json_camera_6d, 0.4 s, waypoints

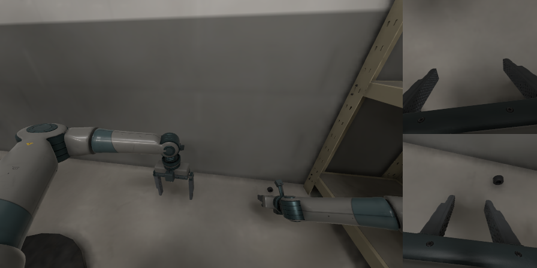R 344 341 761, 6 28 96, 100 4 -7, 58. L -113 265 632, 0 88 48, 99 7 -14, 128. Base. Head 9 29. Camera 779, 0 -88 -48
{"right": {"position": [0.344, 0.341, 0.761], "rotation": [0.058, -0.958, 0.280, 0.996, 0.038, -0.075], "gripper": 0.058}, "left": {"position": [-0.113, 0.265, 0.632], "rotation": [0.155, -0.478, 0.865, 0.988, 0.075, -0.135], "gripper": 0.128}, "base": [0.000, 0.000, 0.000], "head": [0.150, 0.501]}

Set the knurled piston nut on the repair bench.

{"right": {"position": [0.442, 0.350, 0.868], "rotation": [0.006, -0.960, 0.279, 1.000, 0.006, 0.000], "gripper": 0.058}, "left": {"position": [-0.113, 0.265, 0.632], "rotation": [0.155, -0.478, 0.865, 0.988, 0.075, -0.135], "gripper": 0.128}, "base": [0.000, 0.000, 0.000], "head": [0.151, 0.501]}
